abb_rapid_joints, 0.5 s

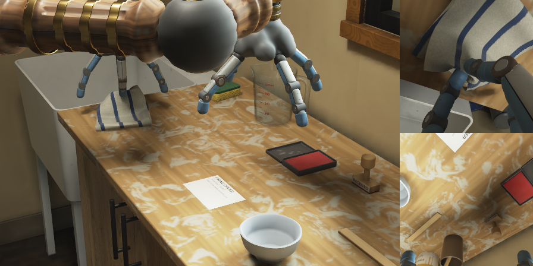R joints 55 92 -87 105 92 -92 50, 673 -296 1117, 0 0 -100, 100 1 0, 195, tips 0 -136 159, 138 0 162, 0 138 162, -138 0 162. L joints -49 91 106 118 -83 -80 1, 578 271 970, -3 -7 -100, -31 -95 7, 0, tips 0 9 178, 116 0 177, 1 -11 178, -115 0 177. Torso joints 392. Camera -23 -1371 1635, 41 81 -42, 89 -46 -1
T_ROB_R: MoveAbsJ [55.0,91.7,-87.1,105.1,92.2,-92.3,49.7], vmax, fine, tool0;
T_ROB_R: g_MoveTo 195.4;
T_ROB_R: Set_thumb [0.0,-136.5,158.8];
T_ROB_R: Set_index [138.3,0.0,161.9];
T_ROB_R: Set_middle [0.2,137.8,161.7];
T_ROB_R: Set_ring [-138.5,0.0,161.8];
T_ROB_L: MoveAbsJ [-48.7,90.7,106.1,118.0,-82.7,-79.6,1.4], vmax, fine, tool0;
T_ROB_L: g_MoveTo 0.0;
T_ROB_L: Set_thumb [0.0,8.8,177.7];
T_ROB_L: Set_index [115.8,0.0,176.9];
T_ROB_L: Set_middle [0.5,-10.7,178.2];
T_ROB_L: Set_ring [-115.2,0.0,177.0];
Set_torso [391.6];

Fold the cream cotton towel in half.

T_ROB_R: MoveAbsJ [55.1,91.7,-87.1,105.2,92.1,-92.3,49.7], vmax, fine, tool0;
T_ROB_R: Set_thumb [0.0,-136.6,158.7];
T_ROB_R: Set_index [138.4,0.0,161.8];
T_ROB_R: Set_middle [0.2,138.4,161.2];
T_ROB_R: Set_ring [-138.5,0.0,161.7];
T_ROB_L: MoveAbsJ [-55.6,92.6,103.1,122.0,-84.7,-79.3,5.0], vmax, fine, tool0;
T_ROB_L: Set_thumb [0.0,-4.0,169.6];
T_ROB_L: Set_index [115.4,0.0,177.1];
T_ROB_L: Set_middle [-0.4,9.8,164.9];
T_ROB_L: Set_ring [-115.4,0.0,177.5];
